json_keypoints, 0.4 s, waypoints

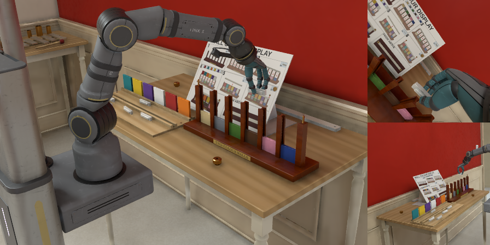R 521 -170 1000, -1 -10 -100, 100 2 -1, 11, tips 13 28 104, 18 52 105, 3 52 105. Base. Camera -419 -1017 1461, 56 72 -41, 78 -63 -5
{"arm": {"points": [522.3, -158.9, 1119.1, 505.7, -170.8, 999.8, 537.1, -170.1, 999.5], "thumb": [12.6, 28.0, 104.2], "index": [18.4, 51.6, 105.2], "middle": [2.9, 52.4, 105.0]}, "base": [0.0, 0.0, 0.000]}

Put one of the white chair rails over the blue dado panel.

{"arm": {"points": [529.9, -285.5, 1081.7, 519.3, -299.8, 962.6, 539.3, -299.6, 962.5], "thumb": [14.9, 50.0, 95.0], "index": [16.7, 37.6, 99.6], "middle": [3.3, 44.4, 101.9]}, "base": [0.0, -0.2, 0.000]}
